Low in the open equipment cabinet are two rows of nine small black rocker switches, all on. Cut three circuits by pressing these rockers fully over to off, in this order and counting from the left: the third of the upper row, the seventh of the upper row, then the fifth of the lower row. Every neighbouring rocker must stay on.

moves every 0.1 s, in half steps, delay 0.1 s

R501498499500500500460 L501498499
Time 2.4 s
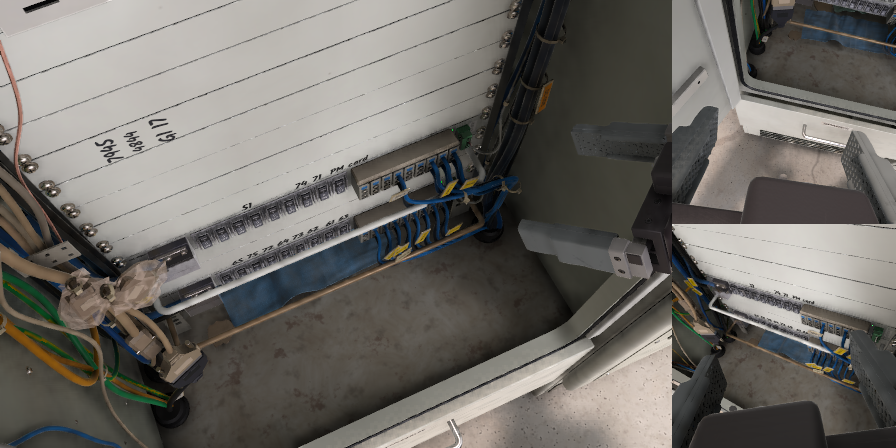C565 R538623313426552542552505585094e585524280 L492648217462565565588505547094e529543176

R493506499499502499460
R479518496497508497460
R462532494494514494460
R443546493493518490460
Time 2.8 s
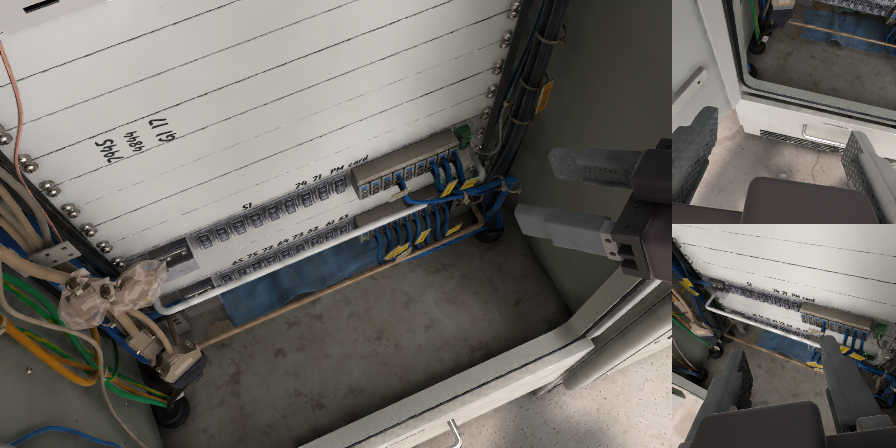C565 R533627313430555545557506582023e579526280 L493648217462565565588505547094e529543175

R430558492491522489477
R428562492491526489500
R428562492491526489500
R426562493491526489500
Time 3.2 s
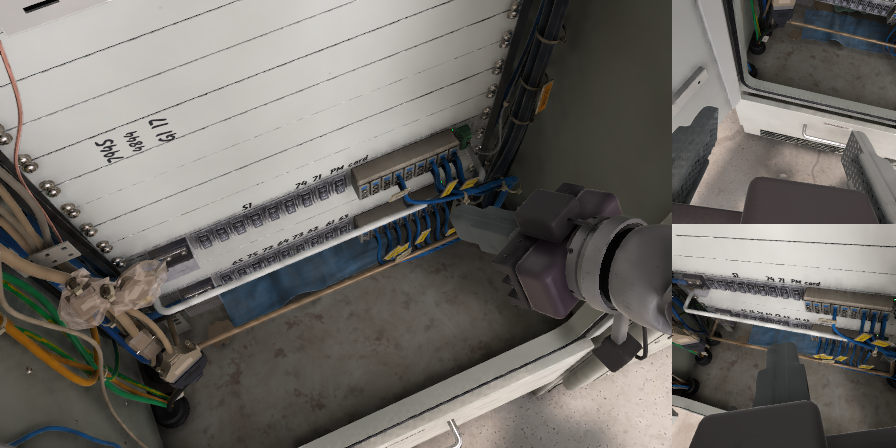C565 R520639312442563552570505572000e563532278 L492648217462565565588505547094e529543176

R426562496493528490500
R428562497493528490500
R425560500493524490500
R424560505494520492500
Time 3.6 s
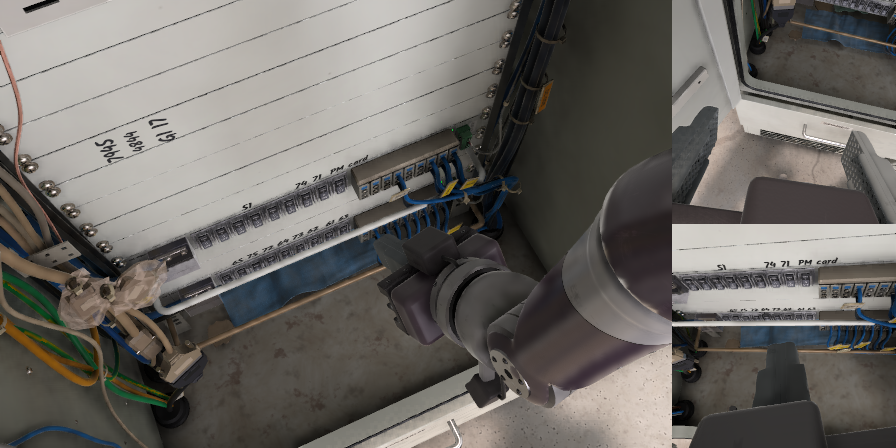C565 R504653312459570559583502555000e543543274 L492648217462565565588504547094e529543175

R428558512497512497500
R430554519499504499500
R442540520500500500500
R461524518
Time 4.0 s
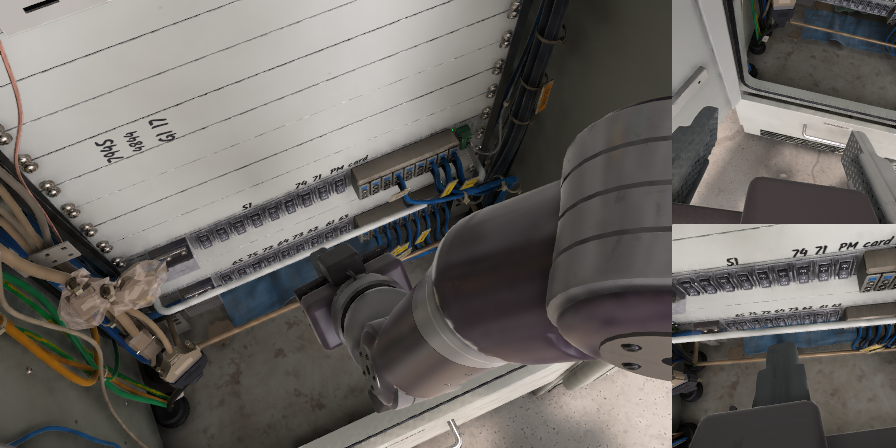C565 R488666315467572561588499548000e530557274 L492648217462565565588504547094e529543175

R479510513
R493502507
hold
hold
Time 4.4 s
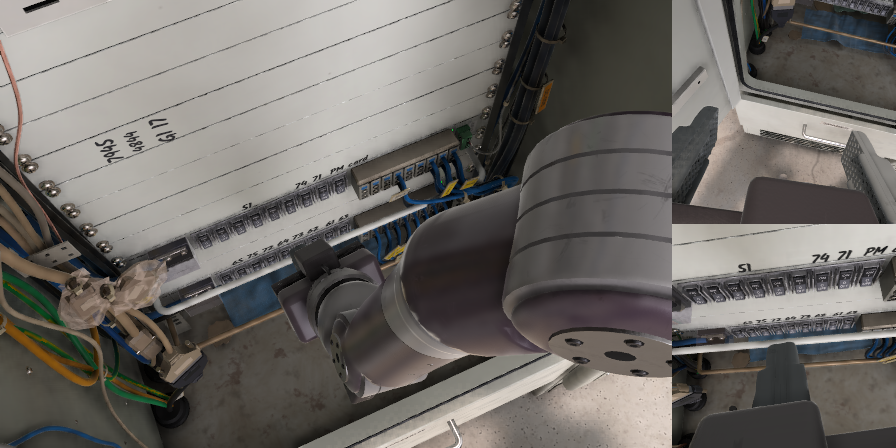C565 R483669318466572561587500549000e527562276 L492648217462565565588504547094e529543175

hold
hold
R503496500
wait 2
R500498500
R492506500500494500500
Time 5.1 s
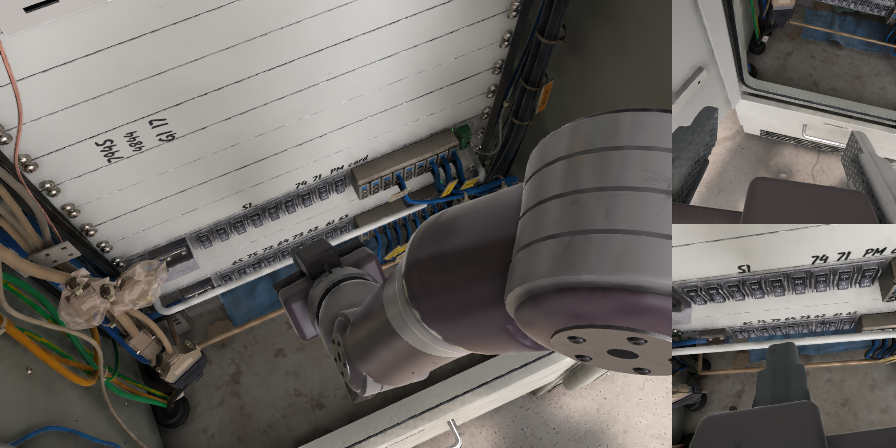C565 R484668318466572561587500549000e527562276 L492648217462565565588504547094e529543175

R480516503500486500500
R468528508499478499500
R456534511499472499500
R455534515499472501500
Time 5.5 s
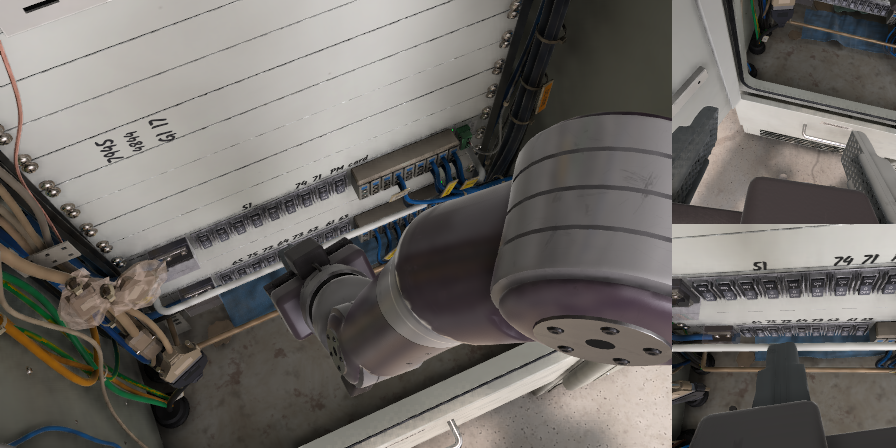C565 R479672319461573557582500557000e526566278 L492648217462565565588504547094e529543175

R459530517500474503500
R466522518501478501500
R472516518501482501500
R479510519
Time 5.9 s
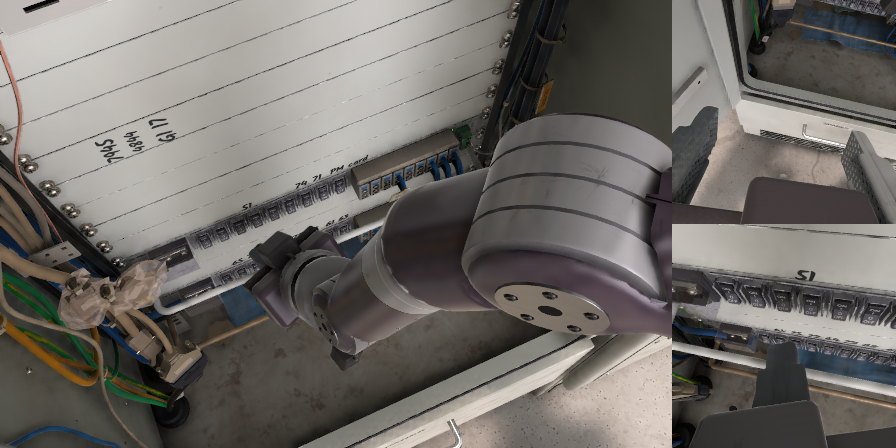C565 R470680322451572548570500571000e525574284 L492648217462565565588504547094e529543175

R485504519
R490500516
R493498513
R496496510
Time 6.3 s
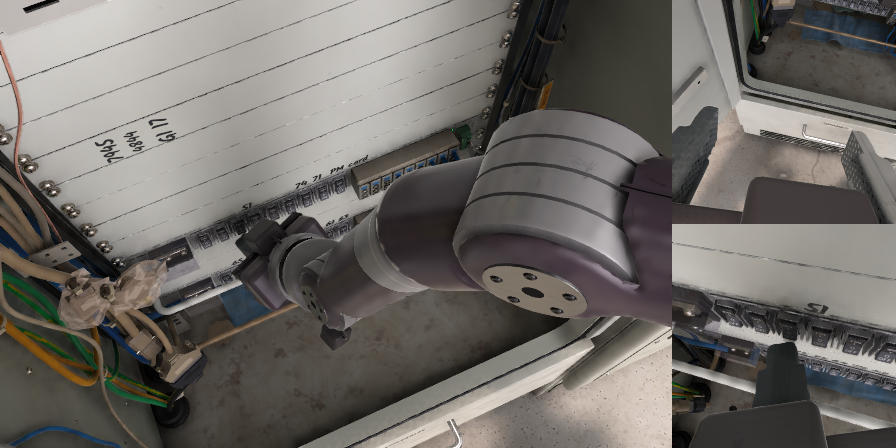C565 R466682327449572546567500574000e525578287 L492648217462565565588504547094e529543175

R496494510
R497496509
hold
R504496498
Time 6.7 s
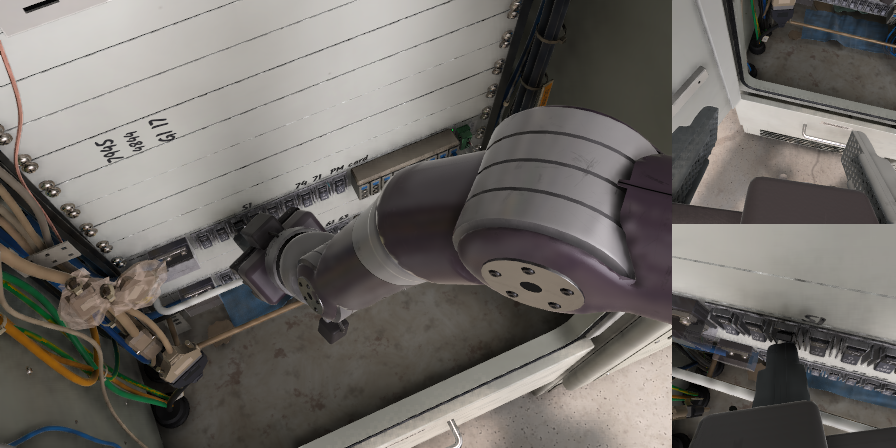C565 R465682328449573546567500574000e525579288 L493648217462565565588504547094e529543175

R515496487501500501500
R539496482
R560496483
R565498498
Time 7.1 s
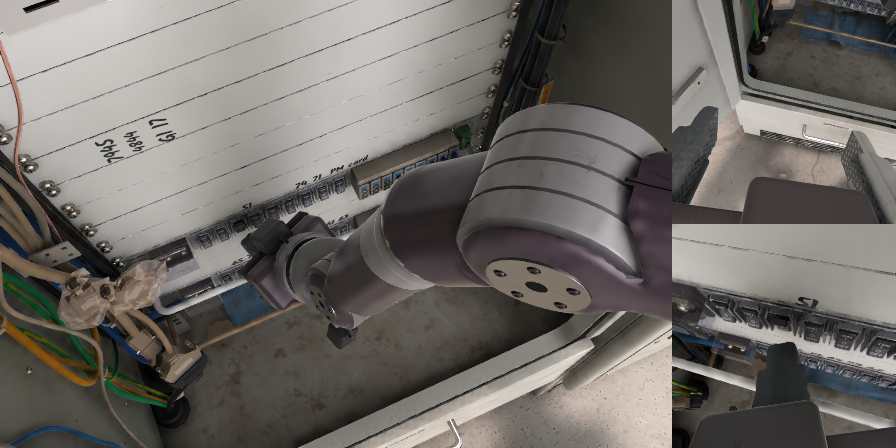C565 R469682326448572546567500575000e526577287 L492648217462565565588504547094e529543176

R563500516
R553500526
R542498529
R529498528
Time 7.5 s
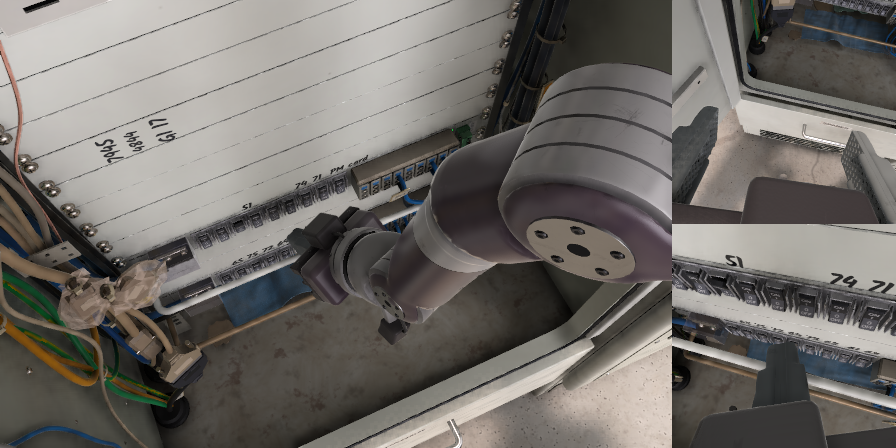C565 R483681329448572546567500575000e532574293 L492648217462565565588504547094e529543175

R518498525
R509498514
hold
hold
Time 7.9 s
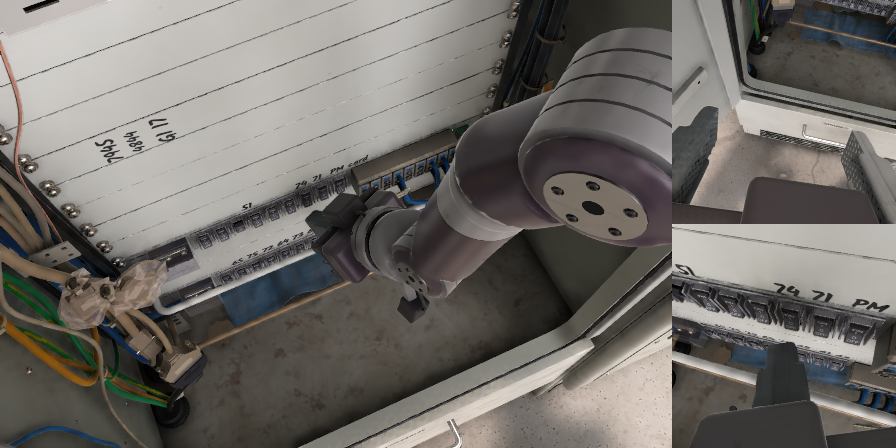C565 R486682333448572546567500575000e534574295 L492648217462565565588504547094e529543175

hold
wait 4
R496498502
R492500506
R492500509
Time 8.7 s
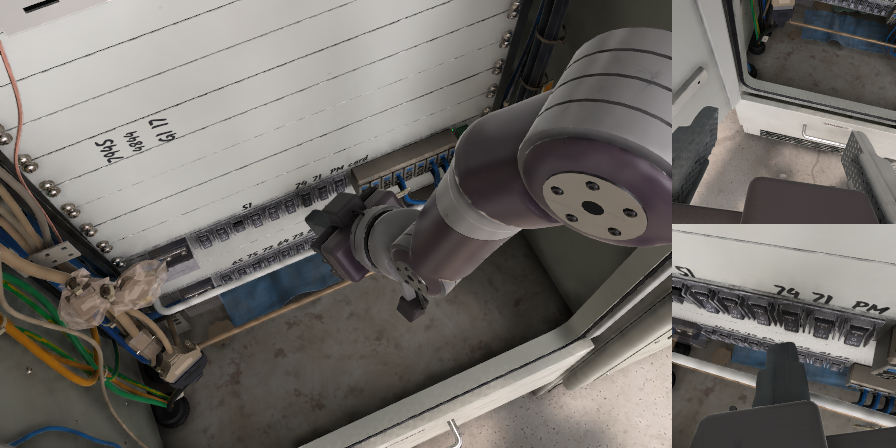C565 R486682334448572546567500575000e534574295 L492648217462565565588504547094e529543175

R496498510
R496496510
R495496511
R497496509
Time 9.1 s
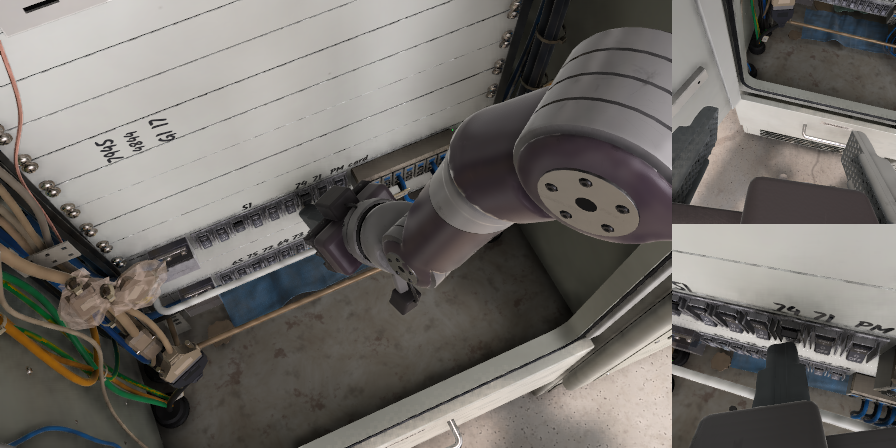C565 R484682336448572546567500575000e534575296 L492648217462565565588504547094e529543175

hold
R503494494
R511494477503500503500
R520498450507498507500
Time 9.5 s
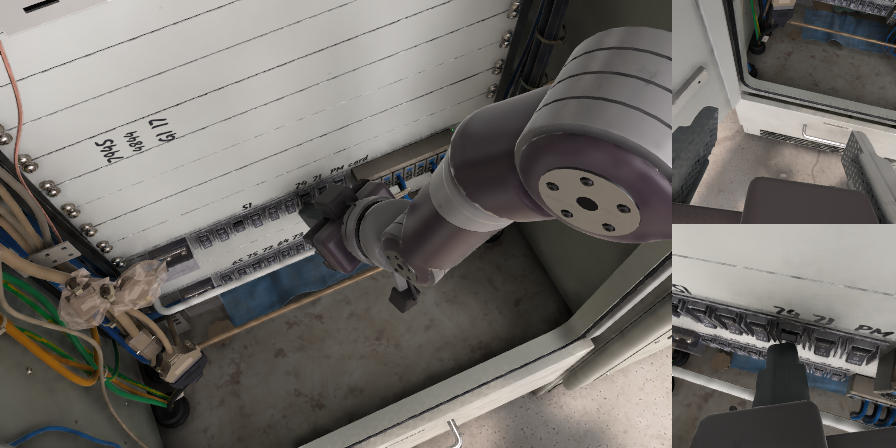C565 R484682335448572546567500575000e534575296 L492648217462565565588504547094e529543175

R528506427512500511500
R526526420513500515500
R519550425516500518500
R503574450517500519500
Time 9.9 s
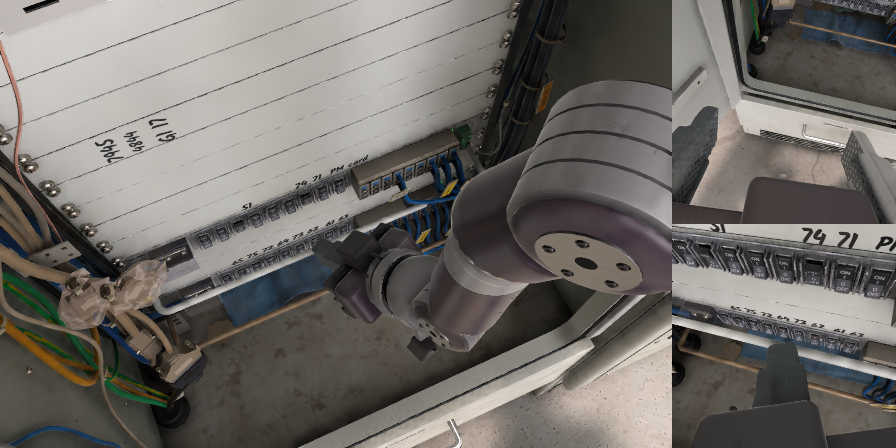C565 R489686320442563551566500575000e530583285 L493648217462565565588504547094e529543175

R485588481517500519500
R471590511515500519500
R463580533513500518500
R461564543510500512500
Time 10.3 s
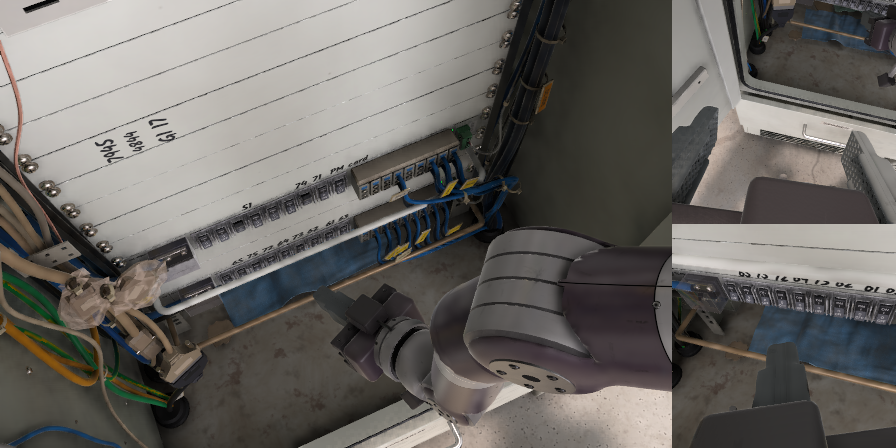C565 R484704319434547559567500575000e530612282 L492648217462565565588504547094e529543175

R463550545
R468532536501498501500
R477518527
R488508513
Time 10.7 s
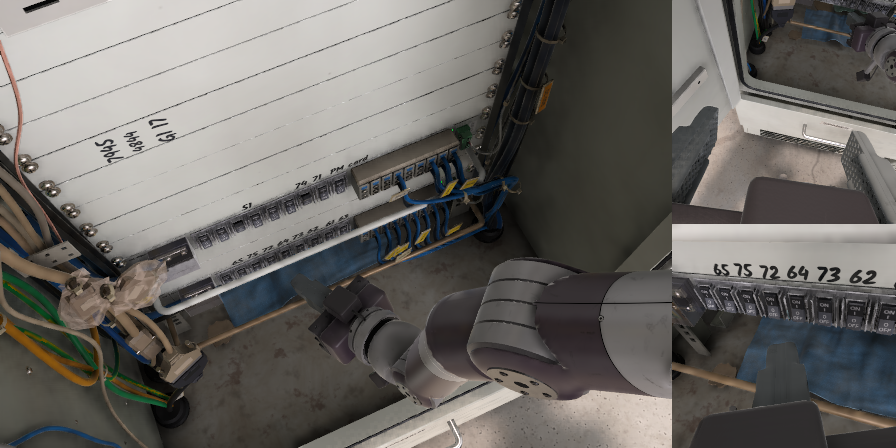C565 R477714327432542560566500575000e533623284 L492648217462565565588504547094e529543175

hold
R501498501
hold
hold
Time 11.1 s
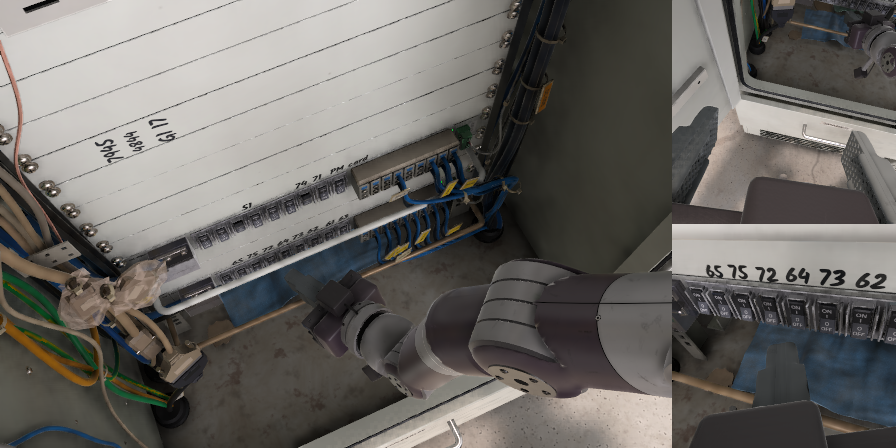C565 R475715328432542560566500575000e533625285 L492648217462565565588504547094e529543175

R497496509
R492496517500502500500
R492498517
R495498514
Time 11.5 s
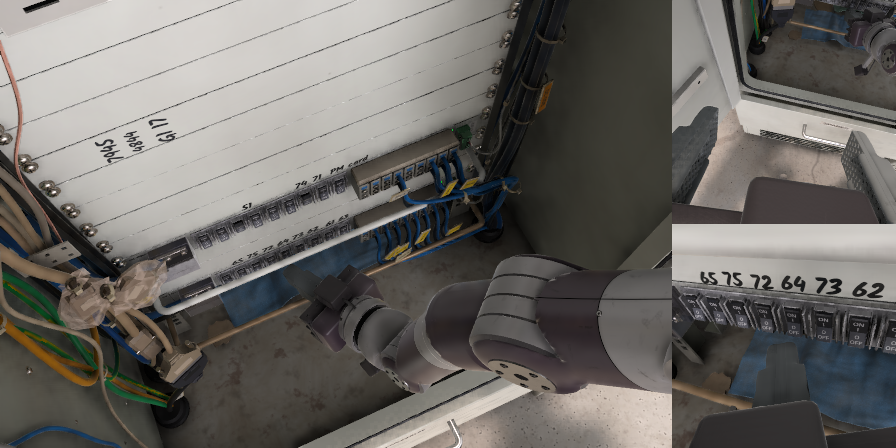C565 R474715331432542561567500574000e534626286 L492648217462565565588504547094e529543175

R496496513
R495494511
R496496510
hold
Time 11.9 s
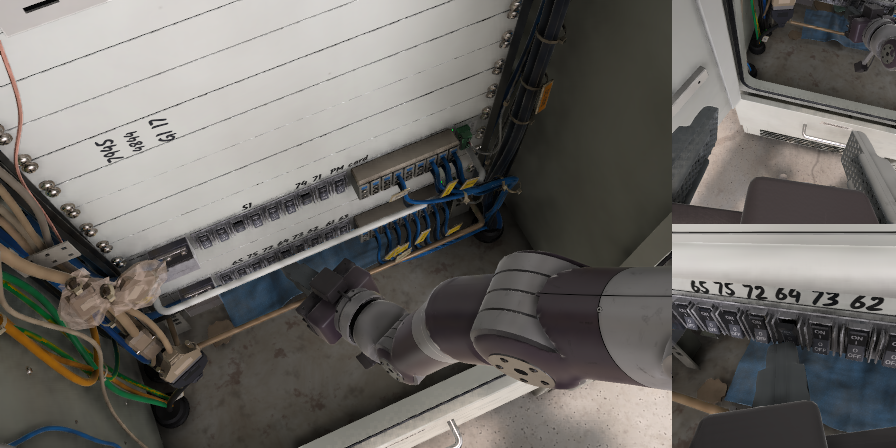C565 R473716333432543560567500575000e534626287 L493648217462565565588504547094e529543175

R501494499
R509494481
R526488458
R540484438500500497540
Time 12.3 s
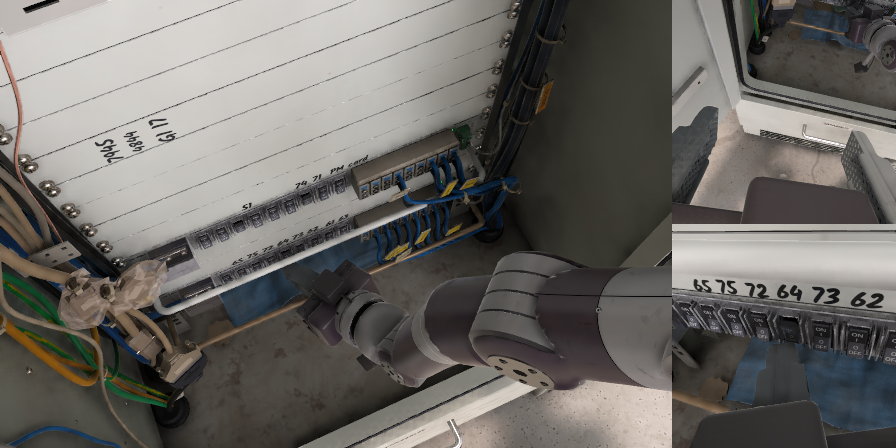C565 R475715330433542560567500574000e533624285 L492648217462565565588504547094e529543176

R549472431498500496540
R561460431494500494540
R564450436491500492540
R562444443491500492540
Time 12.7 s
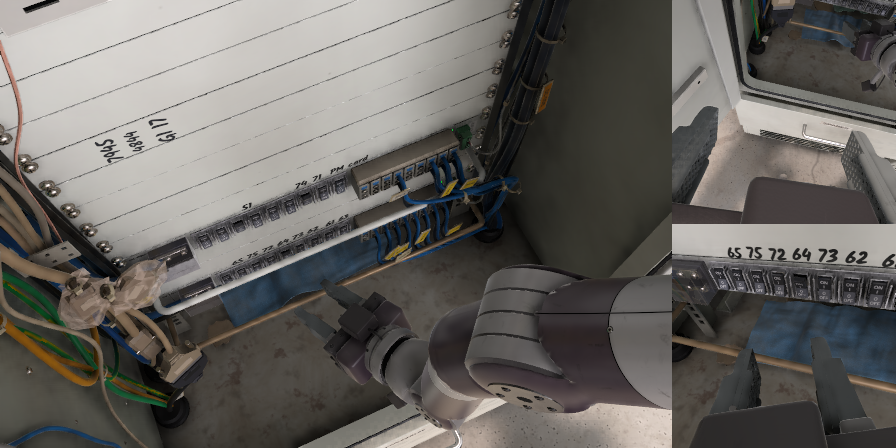C565 R485709317434546559567500574040e530614280 L492648217462565565588504547094e529543175

R560440452493500490526
R554438461494502492500
R540450469494502494500
R526466481496500496500
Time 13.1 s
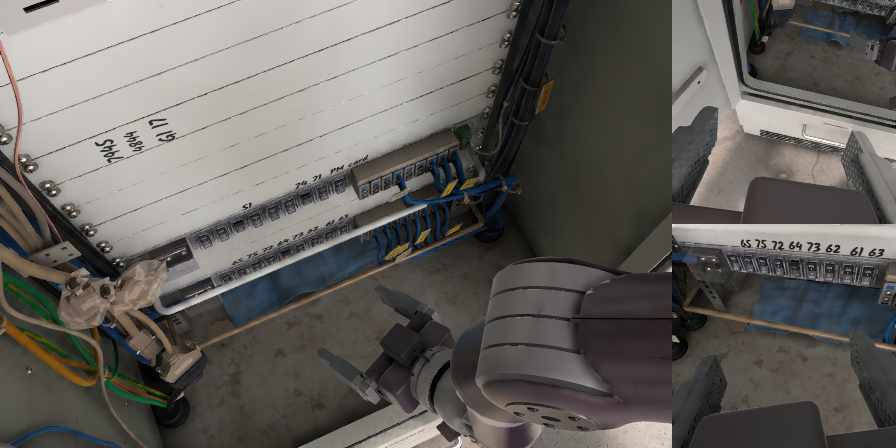C565 R499695305438555556567500574094e529594274 L492648217462565565588504547094e529543175

R514484491
R506494497
hold
hold
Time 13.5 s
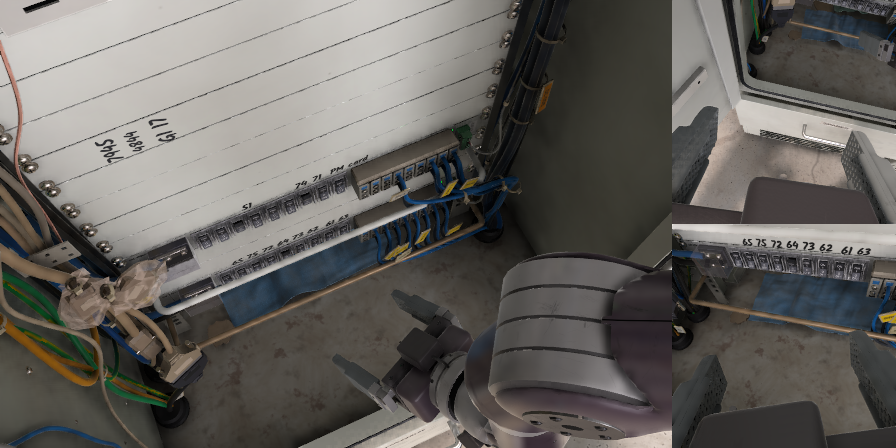C565 R502692304439557555567500574094e529591273 L492648217462565565588504547094e529543175

hold
hold
hold
hold
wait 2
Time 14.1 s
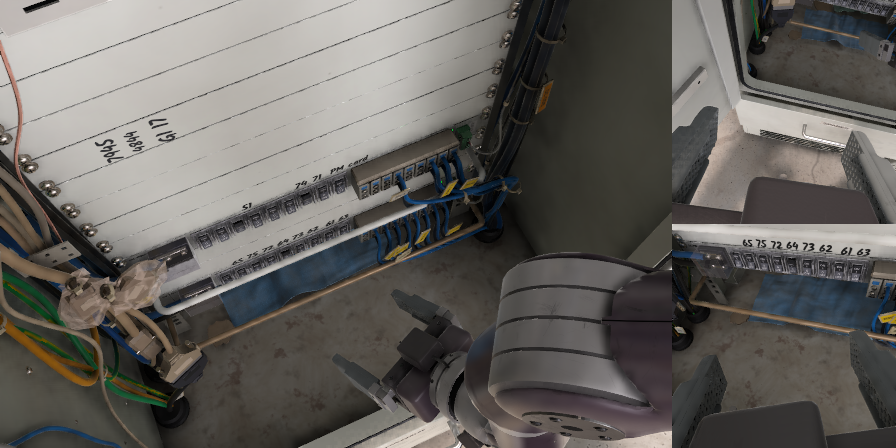C565 R502692304439556555567500574094e529591273 L492648217462565565588504547094e529543175

hold
hold
hold
hold
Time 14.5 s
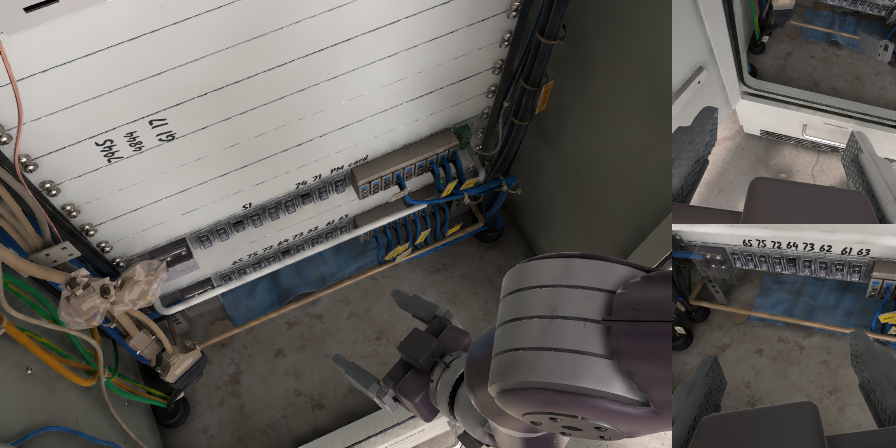C565 R502692304439556555567500574094e529591273 L492648217462565565588504547094e529543175

hold
hold
hold
hold
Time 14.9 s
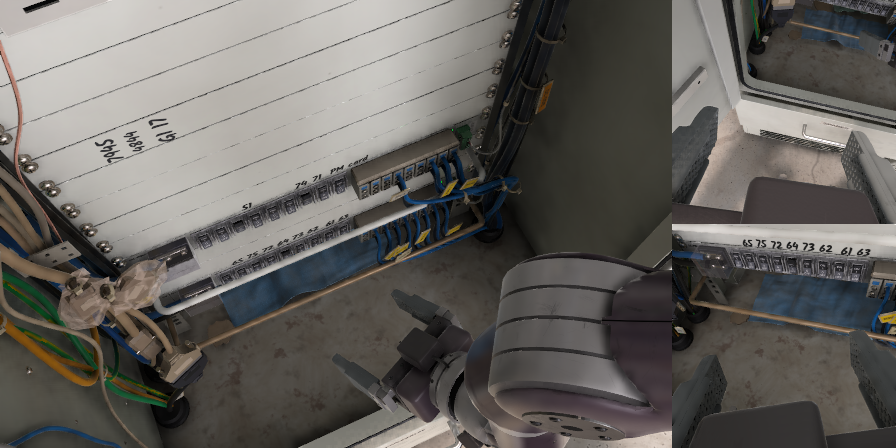C565 R502692304439556555567500574094e529591273 L492648217462565565588504547094e529543175

done
